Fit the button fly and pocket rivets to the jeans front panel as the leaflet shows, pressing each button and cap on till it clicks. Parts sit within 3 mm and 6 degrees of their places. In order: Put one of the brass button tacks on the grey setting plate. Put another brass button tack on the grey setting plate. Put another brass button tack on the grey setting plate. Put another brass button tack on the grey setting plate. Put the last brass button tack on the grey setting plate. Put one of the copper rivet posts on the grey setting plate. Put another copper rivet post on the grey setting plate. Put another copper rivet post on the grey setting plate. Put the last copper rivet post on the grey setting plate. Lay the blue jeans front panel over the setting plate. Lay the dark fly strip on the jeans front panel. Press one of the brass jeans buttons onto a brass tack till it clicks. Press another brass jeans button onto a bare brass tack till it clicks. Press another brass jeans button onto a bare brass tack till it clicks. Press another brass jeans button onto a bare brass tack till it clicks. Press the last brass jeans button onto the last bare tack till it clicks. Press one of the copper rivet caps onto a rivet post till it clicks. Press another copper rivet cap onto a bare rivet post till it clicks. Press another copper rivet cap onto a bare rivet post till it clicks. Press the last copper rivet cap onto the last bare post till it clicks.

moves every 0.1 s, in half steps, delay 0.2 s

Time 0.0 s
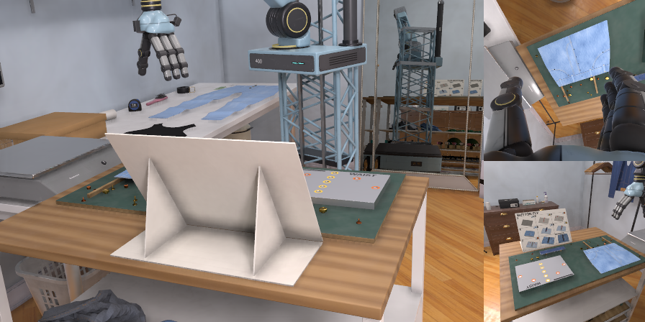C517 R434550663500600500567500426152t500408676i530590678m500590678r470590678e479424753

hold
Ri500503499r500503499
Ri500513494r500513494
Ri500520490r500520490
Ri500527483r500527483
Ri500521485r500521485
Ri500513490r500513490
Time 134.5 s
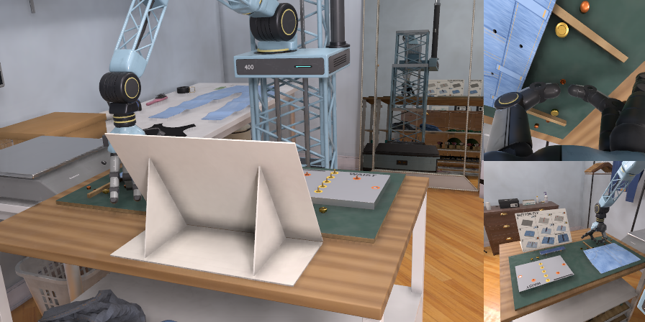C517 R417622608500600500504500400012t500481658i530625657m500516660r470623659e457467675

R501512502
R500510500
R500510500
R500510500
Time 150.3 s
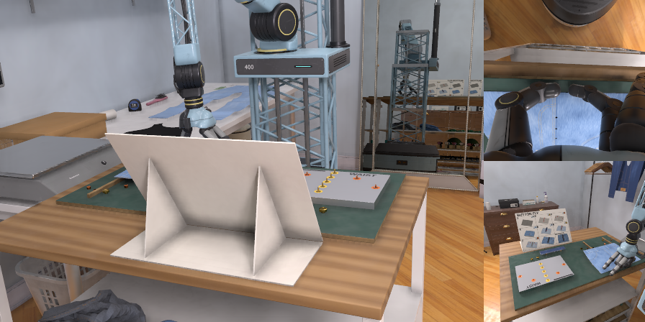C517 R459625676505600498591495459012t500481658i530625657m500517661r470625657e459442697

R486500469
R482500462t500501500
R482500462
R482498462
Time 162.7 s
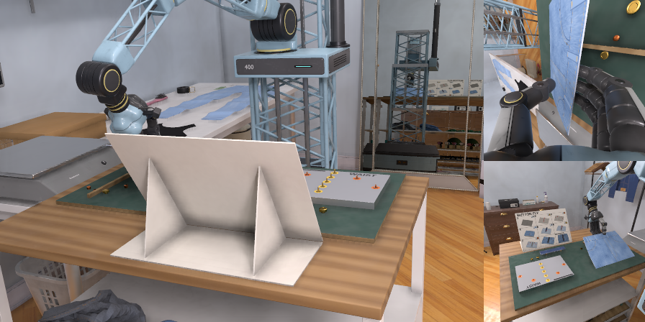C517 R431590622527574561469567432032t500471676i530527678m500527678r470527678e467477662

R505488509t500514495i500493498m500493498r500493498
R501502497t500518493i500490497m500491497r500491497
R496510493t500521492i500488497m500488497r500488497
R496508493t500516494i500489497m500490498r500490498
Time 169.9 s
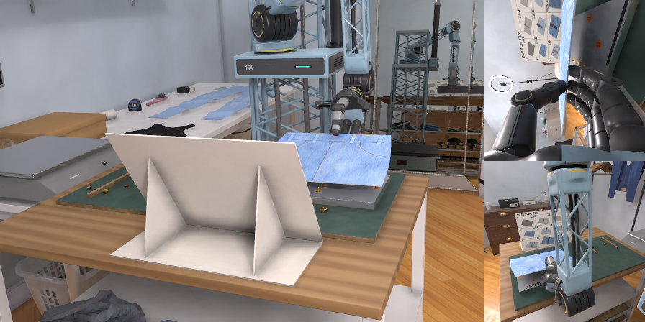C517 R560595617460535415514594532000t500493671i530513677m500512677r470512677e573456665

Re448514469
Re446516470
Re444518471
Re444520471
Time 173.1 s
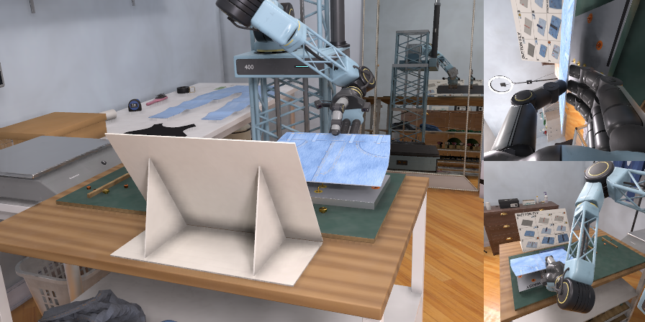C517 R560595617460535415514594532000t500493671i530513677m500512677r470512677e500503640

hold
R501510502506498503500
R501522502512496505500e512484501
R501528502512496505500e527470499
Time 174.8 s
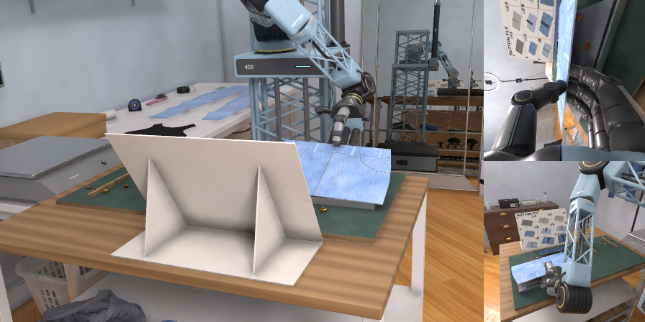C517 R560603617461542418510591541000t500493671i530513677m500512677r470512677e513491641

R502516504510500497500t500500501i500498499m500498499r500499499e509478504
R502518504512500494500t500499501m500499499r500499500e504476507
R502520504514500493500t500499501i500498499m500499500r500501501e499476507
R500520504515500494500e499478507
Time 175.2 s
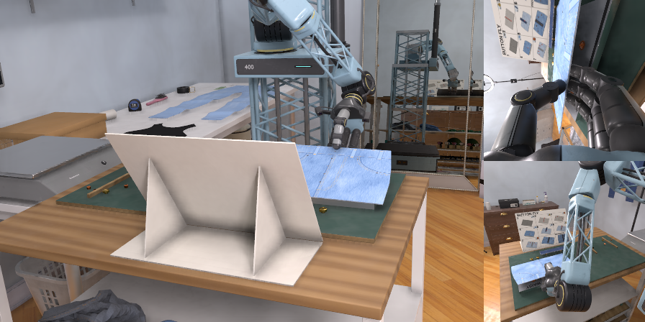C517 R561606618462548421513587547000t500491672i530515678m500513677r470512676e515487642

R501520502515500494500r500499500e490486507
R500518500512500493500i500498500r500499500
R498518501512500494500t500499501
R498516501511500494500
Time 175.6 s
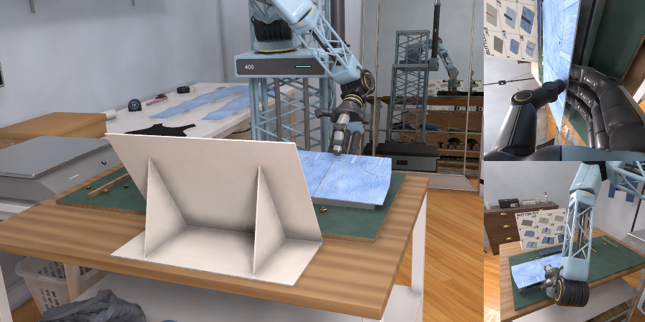C517 R561611618464557426517582555000t500490673i530515678m500514678r470513678e513484643

R500514500509500495500
R500512500507500496500
R500508500507500496500r500499500
R500504500
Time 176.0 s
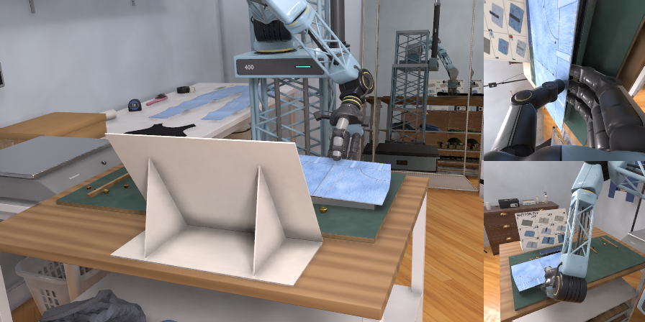C517 R561614618466562430519578560001t500490673i530514678m500514678r470513678e510484643

hold
hold
hold
R498502501504506491500
R499506503505512484500
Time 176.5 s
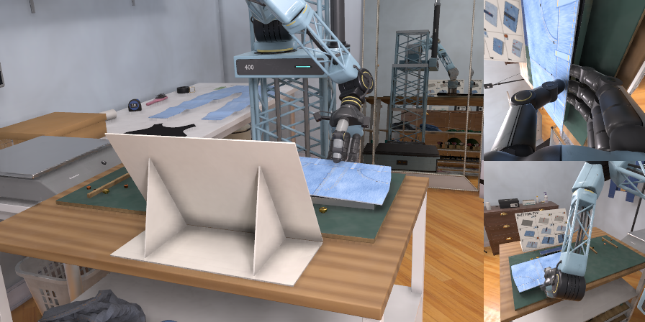C517 R561615618467564431520577561001t500490674i530515679m500514678r470514678e509484643

R496508502510510484500e461506507
R500508500512504489500e463500508
R499506498511500492500
R499504498511500494500m500498499r500499499
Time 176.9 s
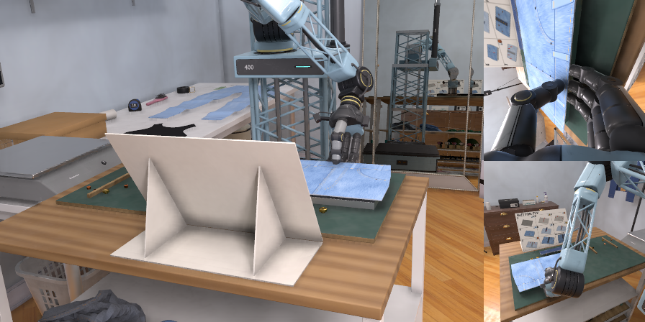C517 R561616619469570436530571563002t500489674i530515679m500514678r470514679e502484645

R498502496511500494500i500499500m500499500r500499500
R496500493512500494500t500499500i500500499m500499500r500499500
R495502494512500493500i500500499m500500499r500500499
R495504494512500494500i500499499m500499499r500498499
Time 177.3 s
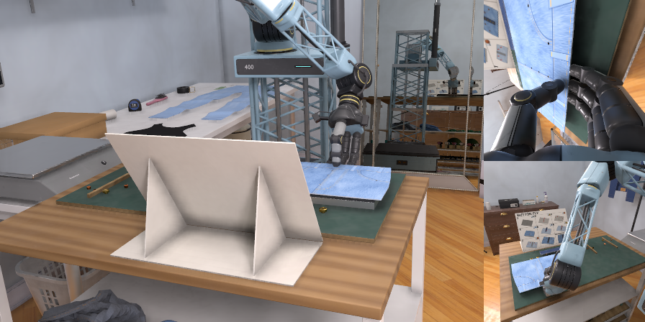C517 R561617618471576441533565568004t500489674i530516679m500516679r470516679e498482647

R498504496511500494500i500499500r500499499
R497504495509500495500t500498501i500501500m500501500r500501500
R496504493t500493501i500505499m500505499r500505499
R495504491t500495501i500502499m500502499r500502499
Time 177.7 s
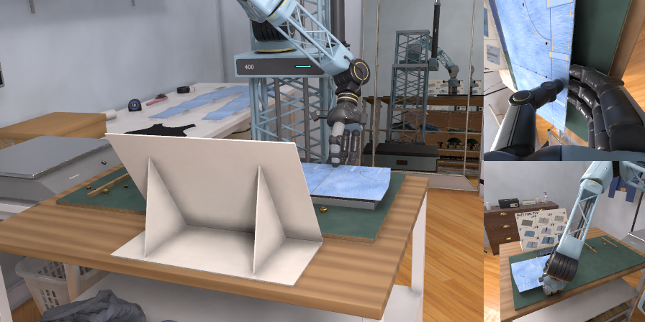C517 R560617618474581447535559573006t500487674i530517679m500517679r470517679e494480648

R497502499t500491501i500503499m500504499r500504499
R501500506t500487502i500505500m500505500r500505500e496504500
R505496513t500484502i500507500m500507500r500507500e497502499
R506492515502500499500t500491501e501494502
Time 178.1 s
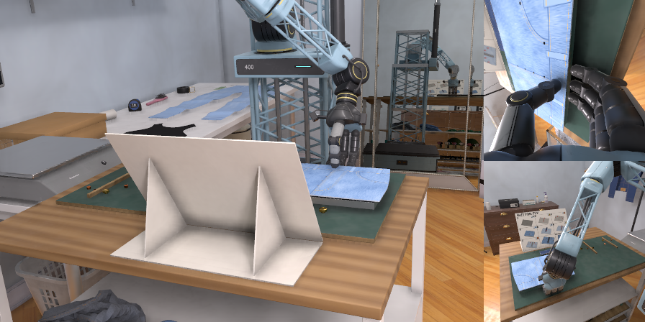C517 R560617617475582448536558574017t500480675i530520678m500521678r470520678e493480649

R506486511507500496500t500498500e493486508
R507486505512498496500e481482512
R513486495512492496500
R526490489511484494500
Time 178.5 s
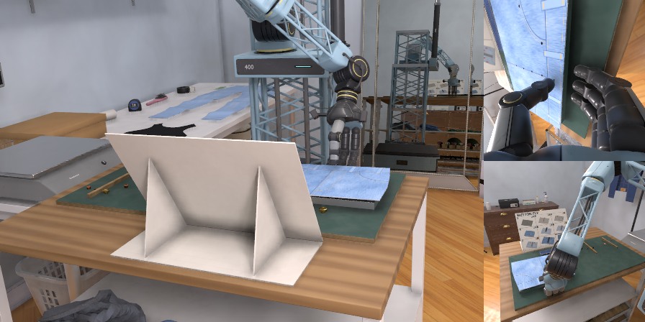C517 R561615620476584451536555575033t500470676i530526678m500527678r470526678e492478650

R535492484509478495500
R531492486507478496500
R519494490505486497500
R506498495
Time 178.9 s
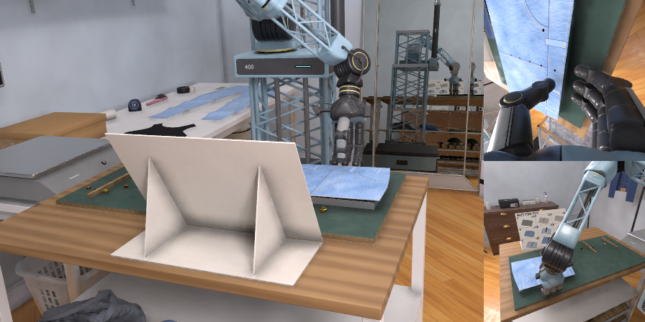C517 R567614618484588455528548583033t500471676i530527678m500527678r470527678e491475651

hold
hold
hold
R484500504e485502506
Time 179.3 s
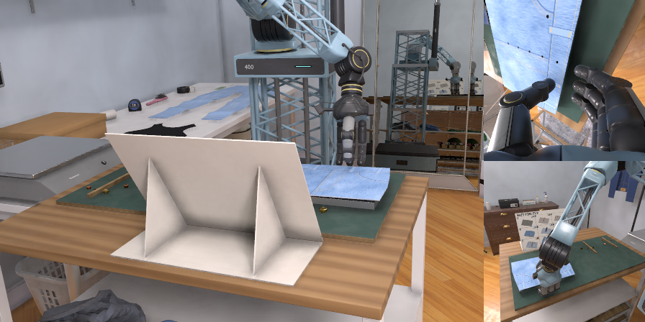C517 R568613617487589456525546585033t500471676i530527678m500527678r470527678e491475652

R470500507e474498511
R463500511e469496514
R465500511
R464502510498500501500
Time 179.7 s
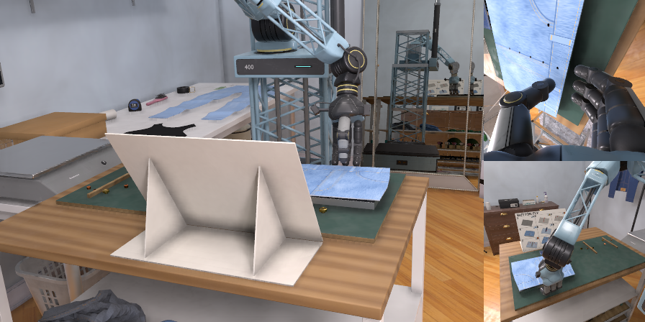C517 R563613618487589455526547585033t500471676i530527678m500527678r470527678e486474654

R462500509
R463500511
R466500509e472496515
R477502503
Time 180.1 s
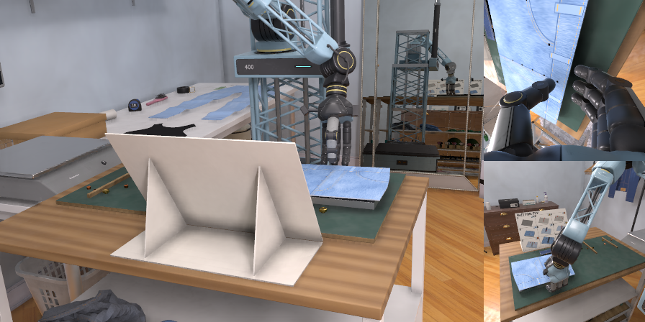C517 R556613620486588455525547584033t500471676i530527678m500527678r470527678e481472657

R489500497
hold
hold
R500500500
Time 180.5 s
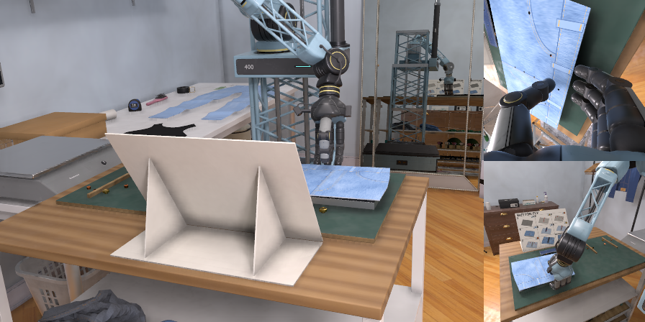C517 R553614620486588455525547584033t500471676i530527678m500527678r470527678e478472658

hold
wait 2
R499500498
R498500496
R498500496
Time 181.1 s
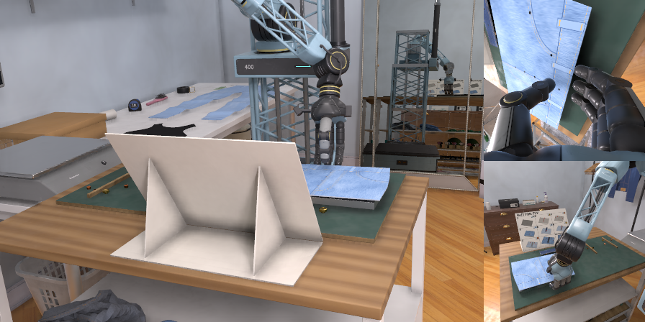C517 R553614619486588455525547584033t500471676i530527678m500527678r470527678e479472658

hold
R499500498
hold
R499500498
hold
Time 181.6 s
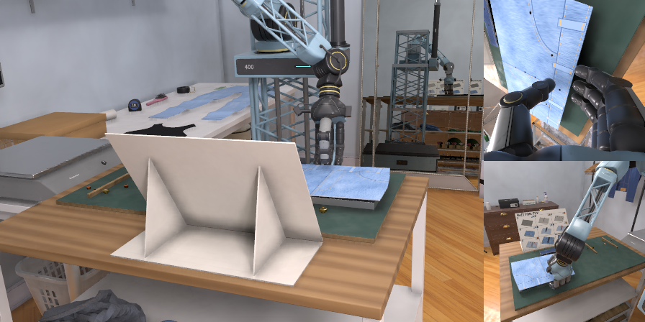C517 R553614619486588455525547584033t500471676i530527678m500527678r470527678e478472658

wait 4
R501500497
hold
R501500497
hold
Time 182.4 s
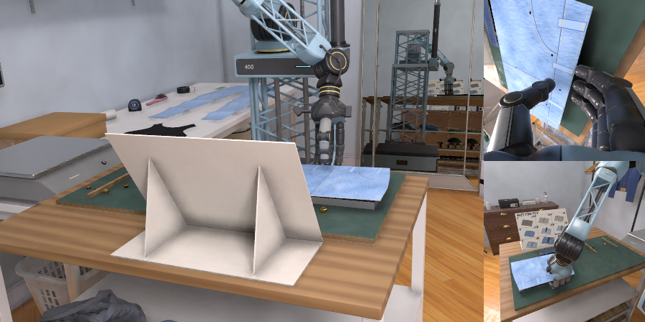C517 R553614618486588455525547584033t500471676i530527678m500527678r470527678e479472658

R499498498
hold
hold
hold
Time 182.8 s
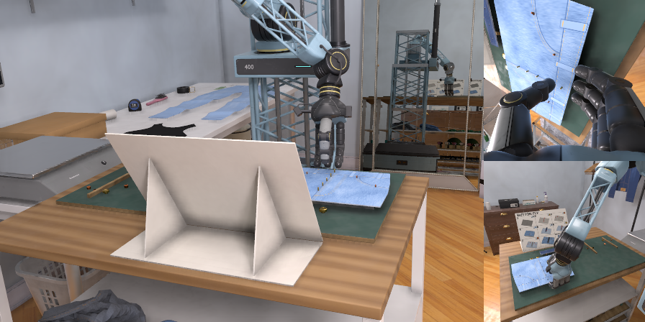C517 R553614618486588455525547584033t500471676i530527678m500527678r470527678e479472658

hold
R500500500
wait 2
R501490502
R499478503
R497462499500502500500e494470519
R494454492500506500500
R491454487500526500500
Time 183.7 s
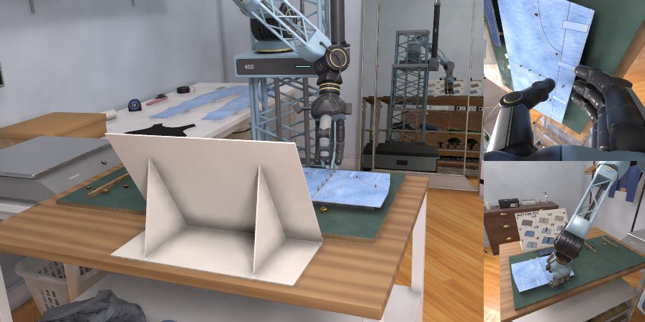C517 R553609618486588455526547584033t500471676i530527678m500527678r470527678e478469660

R490462485500546500500
R491470482500556500500e530494489
R488478481502560499500e527504486
R484482479502560499500e526508484
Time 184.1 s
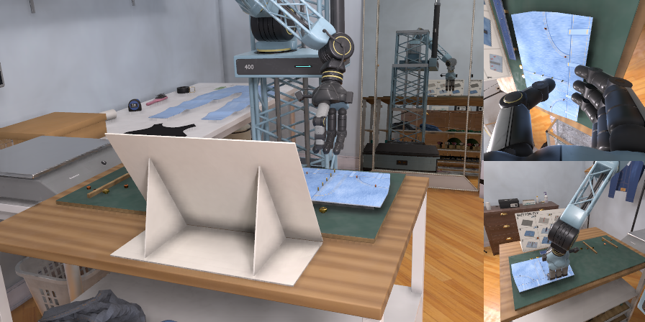C517 R550601615475588460547547574033t500471676i530527678m500527678r470527678e482464661

R483486477501560502500e526512482
R481490476501560502500e524516481
R480494474501560502500e519520481
R476494472500560500500e516520483
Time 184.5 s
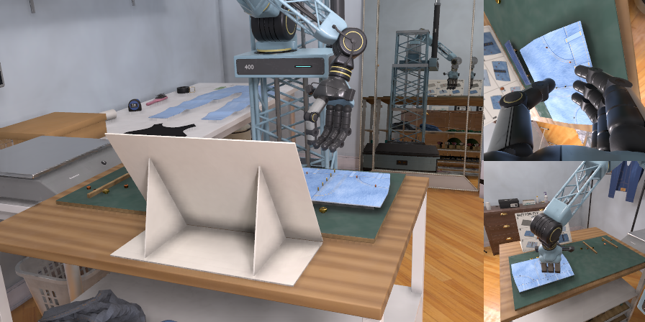C517 R546598611461588475574547548033t500471676i530527678m500527678r470527678e486466658

R475496470500558500500e510522484
R473498469500558500500e503526485
R473498469501558497500e495530487
R472498467500558491500
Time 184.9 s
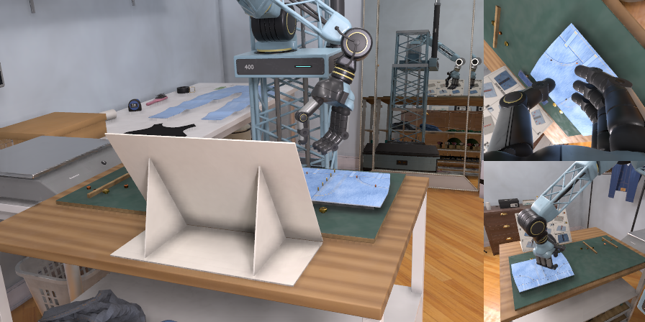C517 R541597605454589493588546513033t500471676i530527678m500527678r470527678e488470655

R469498467498558488500
R466498466496560484500e463522506
R464500465494558480500e450522513
R462500466491558478500e439518521
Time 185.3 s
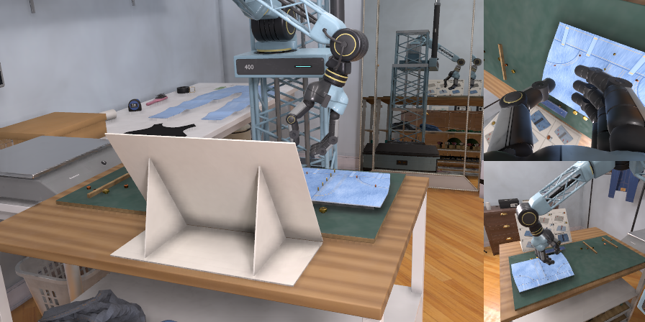C517 R535597599462592511588539474033t500471676i530527678m500527678r470527678e483475655

R460498467485558476500e433510528
R460498467481558476500e432506534
R459498465478558475500e429500542
R459500465474558475500e432494547
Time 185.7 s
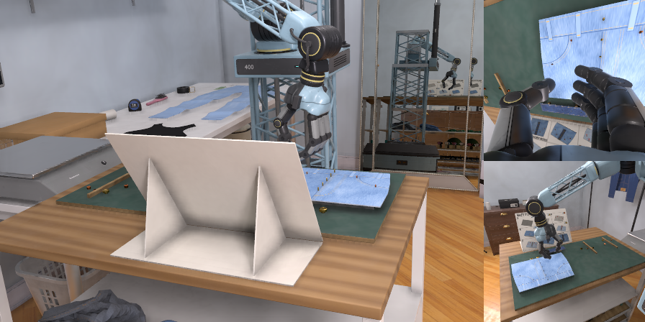C517 R528597591483598514574522436033t500471676i530527678m500527678r470527678e471478660

R462500470473554478500e439490548
R476500481482534487500e460492532
R492498493493514495500
hold
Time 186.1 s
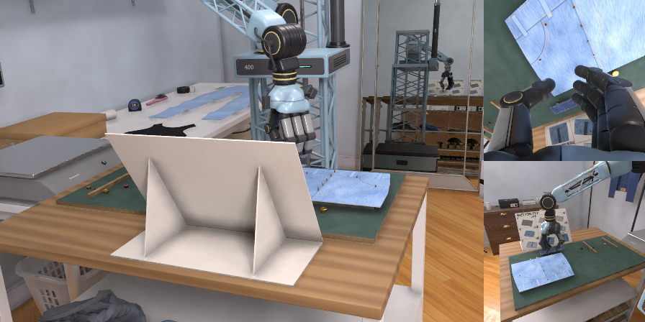C517 R521597585500600501548501412032t500471676i530527678m500527678r470527678e459477668

hold
hold
hold
Rr500501500
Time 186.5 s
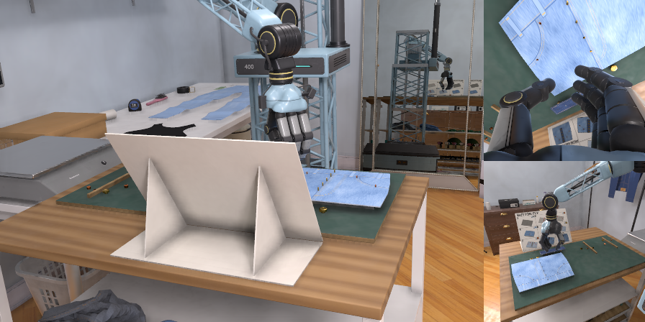C517 R521597585500600501547500412032t500471676i530527678m500527678r470527678e459476668

Rt500491503i500513503m500509503r500514503
Rt500471507i500546504m500529506r500545504
Rt500450504i500578491m500547503r500576491
Rt500447497i500578477m500547497r500578477
Rm500536494
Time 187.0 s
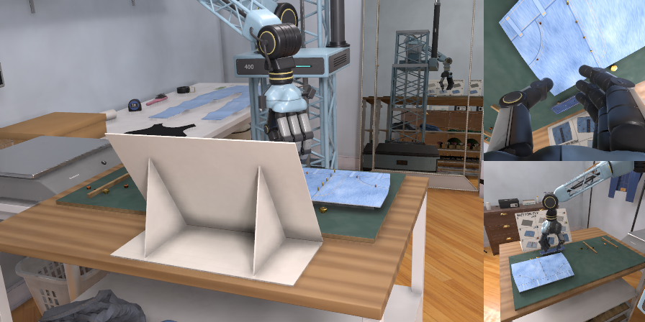C517 R521597585500600500547500412068t500454681i530557684m500546683r470557684e459476668

Rt500480494i500521485
Rt500491497i500508493r500508493
Ri500505496r500504496
R500500500500498500500t500500499m500498500
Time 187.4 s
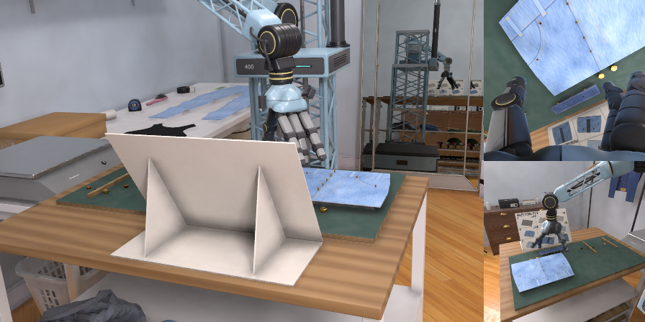C517 R521597585500600500547500412152t500410677i530621660m500589678r470621660e459476668

R495504496498490501500t500505500m500495500
R491508491497482499500t500508499m500492500
R487512489499470498500t500509499m500490499
R486512487499460498500t500510499m500490499e482530500
